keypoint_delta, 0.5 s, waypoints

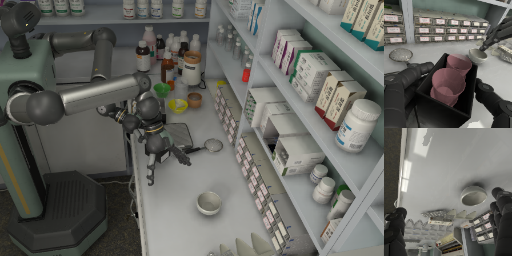R -27 841 753, 31 88 -35, 75 0 67, 126, tips 0 -75 145, 23 74 147, 0 74 147, -23 74 147. L -80 862 942, 88 34 -32, -29 -13 -95, 61, tips 0 45 145, 23 -29 146, 0 -34 147, -23 -39 147. Camera 992, 4 65 76, 100 -7 0

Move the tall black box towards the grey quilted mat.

R501499500 L499526475497501505495497476t500482498i500504499m500511498r500516498
